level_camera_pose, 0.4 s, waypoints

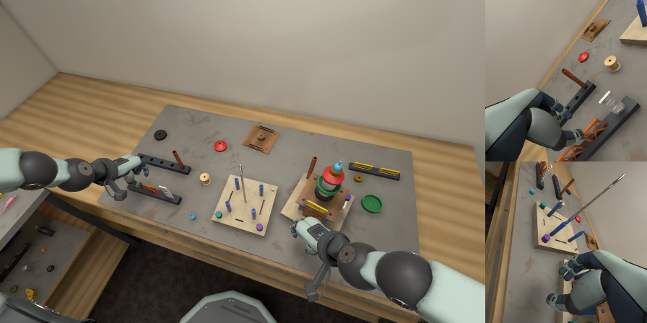R 108 582 143, 0 100 0, -44 0 90, 32, tips 13 17 105, 20 62 105, 5 62 105, -8 34 55. L -331 556 323, 0 100 0, -33 0 -94, 12, tips 12 -22 105, 12 -56 106, 6 -36 62, -8 -34 56. Base. Camera 675, -6 83 55, 100 7 0
R527646286500600500456500590032t500500500i500500500m500500500r500500500 L417639331500600500467500406012t500500500i500500500m500500500r500500500 B500500500

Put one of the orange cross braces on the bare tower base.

Ri500499500 L417643331500600500467500405011i500501500
